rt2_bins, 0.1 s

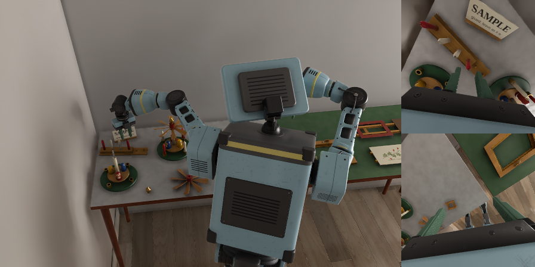R 449 1 316, 0 0 -100, 0 -100 0, 110. L 295 771 119, -1 1 -100, 77 -64 -1, 34. Base. Camera -1053 -118 1462, 72 25 -65, 31 -95 -3

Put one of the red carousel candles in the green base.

0 128 128 128 128 128 128 0 128 128 127 128 128 128 176 128 128 128
